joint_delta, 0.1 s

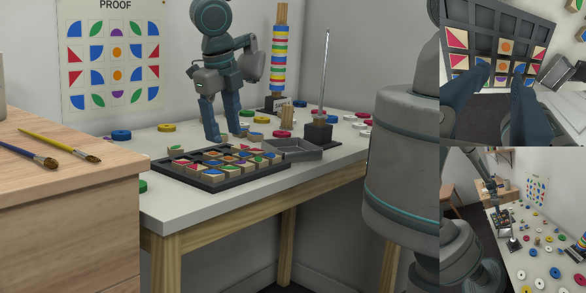R joints -29 40 117 -21 36 -119, 429 164 93, -7 -28 -96, -22 -93 29, 43. Torso joints 229. Base. Camera -150 1013 348, 56 -78 -28, -80 -59 4

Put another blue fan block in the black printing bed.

R567497505477497484500 B500500500
